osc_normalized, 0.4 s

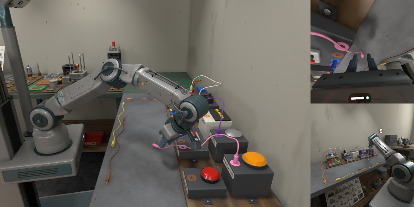R 535 -263 55, -26 50 -82, -89 -46 0, 28. Camera 366 -942 495, 17 91 -37, 98 -19 0

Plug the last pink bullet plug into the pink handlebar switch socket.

[-0.107, 0.250, -0.104, 0.102, 0.048, 0.050, 0.71]
